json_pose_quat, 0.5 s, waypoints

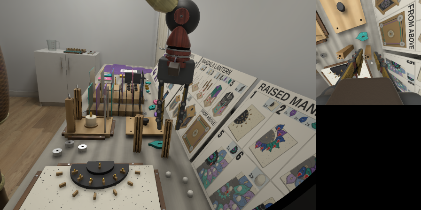R 802 44 118, -1 0 -100, 99 11 -1, 37. Base. Camera 868 -489 359, -18 92 -34, 97 22 9
{"arm": {"position": [0.802, 0.044, 0.118], "rotation": [0.004, -0.669, -0.744, 0.002], "gripper": 0.037}, "base": [0.000, 0.000, 0.000]}

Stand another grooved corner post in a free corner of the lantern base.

{"arm": {"gripper": 0.011}}
